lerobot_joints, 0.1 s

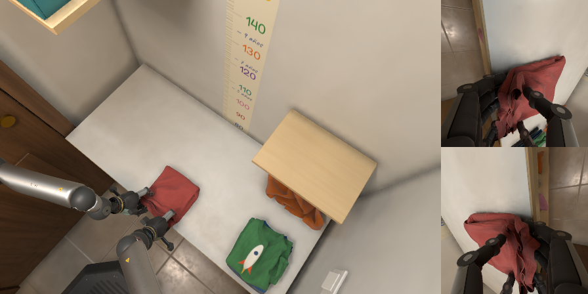R joints 102 19 -122 103 -52 -26 -5, 613 -61 33, 52 7 -85, -85 10 -51, 29, tips 0 -24 144, 23 23 146, 0 23 146, -23 22 146. L joints 85 31 -99 103 -57 -32 -30, 616 56 34, 51 -18 -84, 85 -3 52, 29, tips 0 24 145, 23 -23 146, 0 -23 146, -23 -23 146. Torso joints 654. Base. Camera 629 -296 1176, 28 21 -94, 62 -79 1
{"right_j1.pos": 102.4, "right_j2.pos": 18.9, "right_j3.pos": -121.9, "right_j4.pos": 103.3, "right_j5.pos": -51.8, "right_j6.pos": -25.5, "right_j7.pos": -4.7, "right_grip.pos": 23, "right_thumb_x.pos": 0.0, "right_thumb_y.pos": -23.6, "right_thumb_z.pos": 144.5, "right_index_x.pos": 23.0, "right_index_y.pos": 22.9, "right_index_z.pos": 146.4, "right_middle_x.pos": 0.0, "right_middle_y.pos": 22.9, "right_middle_z.pos": 146.5, "right_ring_x.pos": -23.0, "right_ring_y.pos": 22.2, "right_ring_z.pos": 146.4, "left_j1.pos": 84.8, "left_j2.pos": 30.5, "left_j3.pos": -98.6, "left_j4.pos": 102.9, "left_j5.pos": -57.0, "left_j6.pos": -31.7, "left_j7.pos": -30.4, "left_grip.pos": 23, "left_thumb_x.pos": 0.0, "left_thumb_y.pos": 23.9, "left_thumb_z.pos": 144.7, "left_index_x.pos": 23.0, "left_index_y.pos": -23.0, "left_index_z.pos": 146.3, "left_middle_x.pos": 0.0, "left_middle_y.pos": -22.9, "left_middle_z.pos": 146.4, "left_ring_x.pos": -23.0, "left_ring_y.pos": -22.9, "left_ring_z.pos": 146.4, "t1.pos": 653.6, "forward.pos": 0.0, "left.pos": 0.0, "turn_left.pos": 0.0}

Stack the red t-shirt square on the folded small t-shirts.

{"right_j1.pos": 102.2, "right_j2.pos": 18.9, "right_j3.pos": -122.0, "right_j4.pos": 103.7, "right_j5.pos": -51.8, "right_j6.pos": -25.9, "right_j7.pos": -4.4, "right_grip.pos": 16, "right_thumb_x.pos": 0.0, "right_thumb_y.pos": -19.6, "right_thumb_z.pos": 144.5, "right_index_x.pos": 23.0, "right_index_y.pos": 17.9, "right_index_z.pos": 146.4, "right_middle_x.pos": 0.0, "right_middle_y.pos": 17.9, "right_middle_z.pos": 146.5, "right_ring_x.pos": -23.0, "right_ring_y.pos": 17.2, "right_ring_z.pos": 146.4, "left_j1.pos": 84.6, "left_j2.pos": 30.6, "left_j3.pos": -98.8, "left_j4.pos": 103.3, "left_j5.pos": -56.9, "left_j6.pos": -32.1, "left_j7.pos": -30.2, "left_grip.pos": 16, "left_thumb_x.pos": 0.0, "left_thumb_y.pos": 19.8, "left_thumb_z.pos": 144.7, "left_index_x.pos": 23.0, "left_index_y.pos": -19.2, "left_index_z.pos": 146.4, "left_middle_x.pos": 0.0, "left_middle_y.pos": -17.9, "left_middle_z.pos": 146.4, "left_ring_x.pos": -23.0, "left_ring_y.pos": -17.9, "left_ring_z.pos": 146.4, "t1.pos": 653.6, "forward.pos": 0.1, "left.pos": 0.0, "turn_left.pos": 0.0}
